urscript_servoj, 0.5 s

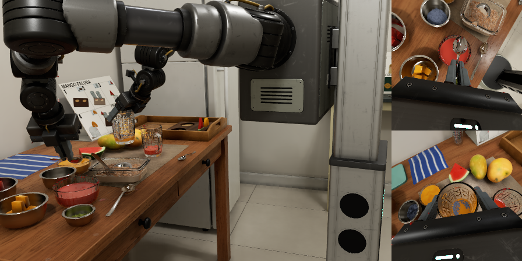R joints 101 -2 -115 88 -73 -38 10, 666 -36 942, 76 -10 -64, -13 -99 0, 80. L joints 106 59 -119 104 -43 13 -103, 549 325 915, 23 -46 -86, -88 -47 1, 6. Torso joints 695. Base. Camera -174 960 1178, 46 -86 -23, -88 -47 -4
servoj([1.7668, -0.0430, -2.0091, 1.5352, -1.2667, -0.6555, 0.1703]) # right
rq_move(69) # right
servoj([1.8519, 1.0306, -2.0794, 1.8230, -0.7570, 0.2307, -1.8007]) # left
rq_move(241) # left
set_torso([0.695])
set_base([0.000, 0.000, 0.0000])

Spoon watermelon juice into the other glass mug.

servoj([1.7913, -0.0352, -2.0063, 1.6866, -1.2703, -0.6952, 0.2074]) # right
rq_move(91) # right
servoj([1.8565, 1.0341, -2.0785, 1.8277, -0.7597, 0.2310, -1.7991]) # left
rq_move(254) # left
set_torso([0.694])
set_base([0.000, 0.000, -0.0004])
